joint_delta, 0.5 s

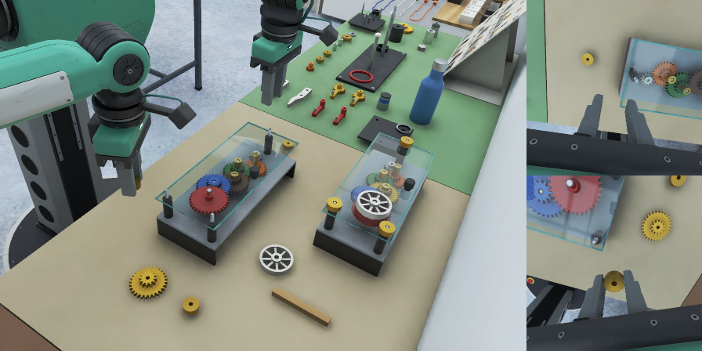R joints 96 57 -89 130 -84 92 -135, 435 -224 135, 0 0 -100, 48 -88 0, 24. L joints 97 35 -87 115 98 -94 80, 492 103 162, 0 0 -100, 0 -100 0, 30. Torso joints 503. Base. Camera 843 -570 605, -35 67 -65, 85 52 9

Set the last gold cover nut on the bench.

R421591423558371420568476 L502456492461498506505500 T502
